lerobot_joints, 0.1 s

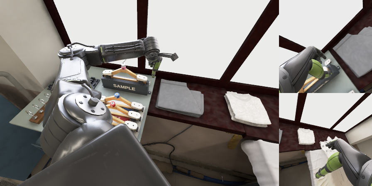R joints 94 27 -65 87 -120 96 -129, 578 -113 400, 0 0 -100, 100 0 0, 96, tips 15 -12 123, 21 106 124, 4 106 125, -13 107 122, -28 104 102. L joints 46 78 -46 106 51 -75 59, 471 469 195, -4 2 -100, -85 -52 3, 30, tips 15 -16 125, 15 -78 126, 6 -43 74, -10 -40 66, -22 -39 60. Torso joints 469. Base. Head 54 48. Camera 67 67 640, 39 54 -74, 81 -59 0
{"right_j1.pos": 94.0, "right_j2.pos": 27.1, "right_j3.pos": -64.5, "right_j4.pos": 86.7, "right_j5.pos": -119.7, "right_j6.pos": 96.3, "right_j7.pos": -128.7, "right_grip.pos": 100, "right_thumb_x.pos": 14.9, "right_thumb_y.pos": -12.0, "right_thumb_z.pos": 123.1, "right_index_x.pos": 21.1, "right_index_y.pos": 105.6, "right_index_z.pos": 124.2, "right_middle_x.pos": 3.9, "right_middle_y.pos": 106.3, "right_middle_z.pos": 125.3, "right_ring_x.pos": -12.5, "right_ring_y.pos": 106.7, "right_ring_z.pos": 121.6, "right_little_x.pos": -28.2, "right_little_y.pos": 104.4, "right_little_z.pos": 102.2, "left_j1.pos": 46.0, "left_j2.pos": 77.9, "left_j3.pos": -46.4, "left_j4.pos": 106.2, "left_j5.pos": 50.6, "left_j6.pos": -74.9, "left_j7.pos": 58.9, "left_grip.pos": 31, "left_thumb_x.pos": 15.1, "left_thumb_y.pos": -15.7, "left_thumb_z.pos": 124.6, "left_index_x.pos": 14.9, "left_index_y.pos": -77.7, "left_index_z.pos": 125.6, "left_middle_x.pos": 6.5, "left_middle_y.pos": -43.2, "left_middle_z.pos": 74.0, "left_ring_x.pos": -10.0, "left_ring_y.pos": -40.5, "left_ring_z.pos": 66.1, "left_little_x.pos": -21.7, "left_little_y.pos": -38.7, "left_little_z.pos": 59.7, "t1.pos": 469.0, "forward.pos": 0.0, "left.pos": 0.0, "turn_left.pos": 0.0, "pan.pos": 54.1, "tilt.pos": 47.8}

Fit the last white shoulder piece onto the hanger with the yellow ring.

{"right_j1.pos": 94.0, "right_j2.pos": 27.1, "right_j3.pos": -64.5, "right_j4.pos": 87.1, "right_j5.pos": -119.7, "right_j6.pos": 96.5, "right_j7.pos": -128.4, "right_grip.pos": 100, "right_thumb_x.pos": 14.9, "right_thumb_y.pos": -12.0, "right_thumb_z.pos": 123.1, "right_index_x.pos": 21.1, "right_index_y.pos": 105.6, "right_index_z.pos": 124.3, "right_middle_x.pos": 3.9, "right_middle_y.pos": 106.3, "right_middle_z.pos": 125.3, "right_ring_x.pos": -12.6, "right_ring_y.pos": 106.7, "right_ring_z.pos": 121.6, "right_little_x.pos": -28.2, "right_little_y.pos": 104.3, "right_little_z.pos": 102.2, "left_j1.pos": 48.3, "left_j2.pos": 70.0, "left_j3.pos": -47.6, "left_j4.pos": 91.0, "left_j5.pos": 46.7, "left_j6.pos": -76.3, "left_j7.pos": 52.3, "left_grip.pos": 31, "left_thumb_x.pos": 15.2, "left_thumb_y.pos": -15.4, "left_thumb_z.pos": 124.6, "left_index_x.pos": 14.9, "left_index_y.pos": -77.9, "left_index_z.pos": 125.6, "left_middle_x.pos": 6.5, "left_middle_y.pos": -43.3, "left_middle_z.pos": 73.4, "left_ring_x.pos": -10.0, "left_ring_y.pos": -40.4, "left_ring_z.pos": 65.8, "left_little_x.pos": -21.5, "left_little_y.pos": -38.6, "left_little_z.pos": 59.7, "t1.pos": 468.9, "forward.pos": 0.2, "left.pos": -0.2, "turn_left.pos": 0.0, "pan.pos": 54.1, "tilt.pos": 47.7}
